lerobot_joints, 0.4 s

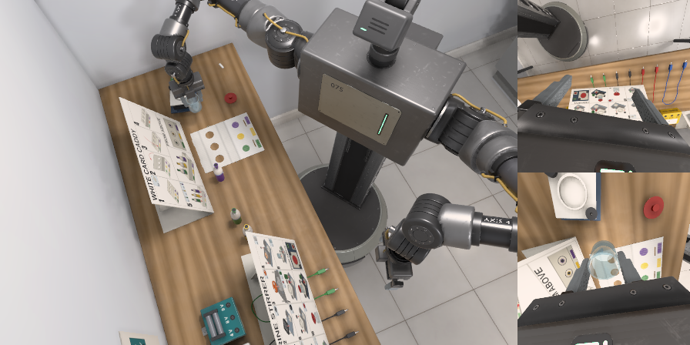R joints 81 106 -101 124 -75 -9 51, 201 -582 149, -3 -1 -100, -83 56 2, 49. L joints 132 37 -124 134 -63 19 125, 399 259 327, 0 0 -100, 83 55 0, 110. Torso joints 855. Base. Camera 719 159 1338, -31 -28 -91, -57 82 -6
{"right_j1.pos": 81.3, "right_j2.pos": 106.2, "right_j3.pos": -100.5, "right_j4.pos": 124.1, "right_j5.pos": -74.6, "right_j6.pos": -8.6, "right_j7.pos": 50.7, "right_grip.pos": 44, "left_j1.pos": 131.6, "left_j2.pos": 37.3, "left_j3.pos": -123.7, "left_j4.pos": 134.4, "left_j5.pos": -63.4, "left_j6.pos": 18.9, "left_j7.pos": 125.3, "left_grip.pos": 100, "t1.pos": 854.8, "forward.pos": 0.0, "left.pos": 0.0, "turn_left.pos": 0.0}

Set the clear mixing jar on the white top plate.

{"right_j1.pos": 75.3, "right_j2.pos": 110.7, "right_j3.pos": -99.7, "right_j4.pos": 105.2, "right_j5.pos": -66.6, "right_j6.pos": -1.5, "right_j7.pos": 27.4, "right_grip.pos": 37, "left_j1.pos": 131.5, "left_j2.pos": 37.2, "left_j3.pos": -123.7, "left_j4.pos": 134.4, "left_j5.pos": -63.4, "left_j6.pos": 18.7, "left_j7.pos": 125.3, "left_grip.pos": 100, "t1.pos": 855.9, "forward.pos": 0.0, "left.pos": 0.0, "turn_left.pos": 0.0}
